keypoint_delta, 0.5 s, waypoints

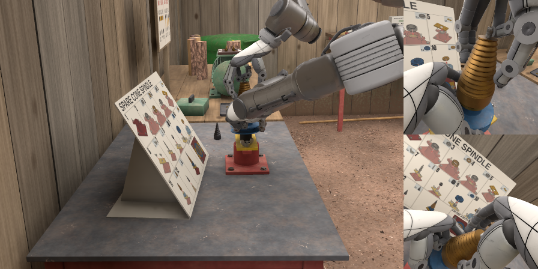R 114 262 1250, 1 100 1, -99 1 13, 45, tips 14 20 134, 27 81 136, 8 81 136, -11 46 62. L 120 351 1247, 25 70 67, 92 5 -40, 43, tips 12 -13 133, 26 -95 135, 7 -49 67, -11 -47 60. Base. Camera 474, -1 29 96, 100 3 0

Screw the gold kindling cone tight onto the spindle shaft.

R501501501473500556526500444t501500500i500499500m499498500r500500501 L499500500486499507513501495t492451484i495557482m500500500r500500500 B500500500
